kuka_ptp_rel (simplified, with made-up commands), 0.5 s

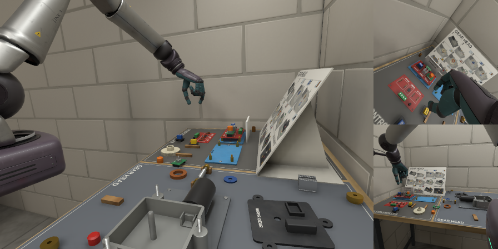R joints 8 38 8 79 -48 53 86, 652 -116 172, -1 0 -100, 47 -89 0, 17, tips 15 24 124, 15 69 125, 6 44 74, -10 40 66, -21 39 60. Torso joints 706. Camera -50 -573 263, 79 57 -22, 57 -82 -7

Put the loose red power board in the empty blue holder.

PTP_REL {A1 -5.39, A2 18.27, A3 -2.45, A4 -16.49, A5 1.15, A6 6.11, A7 10.95}
GRIP(17.4)
